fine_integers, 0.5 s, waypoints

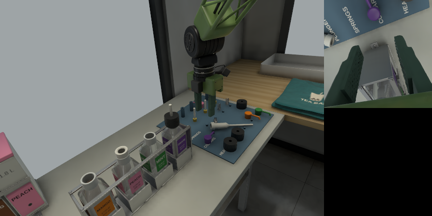R 880 -83 146, 0 0 -100, -98 -19 0, 46. Base. Camera 423 266 500, 80 -34 -49, -45 -89 -13
88049,-8290,14650,-24191,20033,93,4597,0,0,0

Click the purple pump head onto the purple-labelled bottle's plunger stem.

88612,-9869,5078,-29101,11688,-44,4597,3,11,4
